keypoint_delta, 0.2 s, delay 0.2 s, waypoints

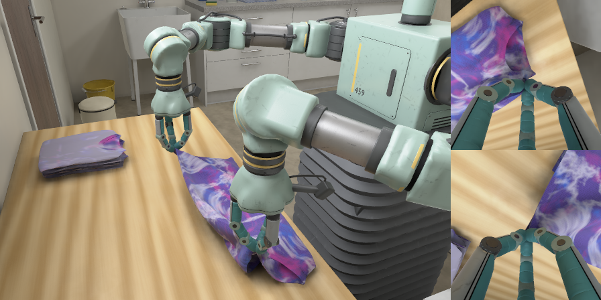R -131 421 785, 0 100 0, 36 0 -93, 0, tips 0 -6 148, 7 3 147, -8 6 148. L 53 415 433, 0 100 0, 36 0 -93, 0, tips 0 6 148, 8 -7 147, -7 -1 146. Base. Camera 509, 0 49 87, 100 0 0

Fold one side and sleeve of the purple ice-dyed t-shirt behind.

R501502501490500526511500472t500524484i473485478m530481476 L499501500508500477490500523t500476484i473518478m526511480
